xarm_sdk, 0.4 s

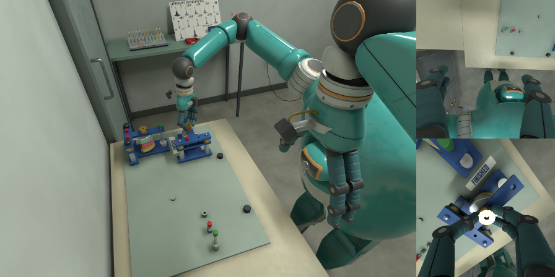R 433 -394 131, 1 0 -100, -68 -73 0, 19, tips 0 -18 144, 12 17 145, -12 18 146. L 343 146 406, 0 0 -100, 0 -100 0, 126, tips 0 75 145, 12 -74 147, -12 -74 147. Base. Camera 565 336 707, -21 -72 -66, -95 30 -2
right.set_servo_cartesian([432.7, -394.3, 130.8, -179.7, -0.2, -42.8])
right.set_gripper_position(125)
right.move_thumb(0.0, -18.0, 144.2)
right.move_index(11.5, 17.2, 144.9)
right.move_middle(-11.5, 18.0, 145.7)
left.set_servo_cartesian([342.5, 146.0, 405.7, 179.8, -0.1, 0.1])
left.set_gripper_position(850)
left.move_thumb(0.0, 75.1, 145.4)
left.move_index(11.5, -74.0, 146.6)
left.move_middle(-11.5, -74.0, 146.5)
base.move(0.0, 0.0, 0.0)

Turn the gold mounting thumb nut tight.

right.set_servo_cartesian([432.7, -394.1, 131.7, -179.9, -0.3, -43.1])
right.set_gripper_position(28)
right.move_thumb(0.0, -3.9, 139.3)
right.move_index(11.5, 8.0, 142.7)
right.move_middle(-11.5, 5.8, 142.0)
left.set_servo_cartesian([342.3, 145.8, 405.9, 179.9, -0.1, 0.1])
base.move(-0.1, 0.0, 0.0)
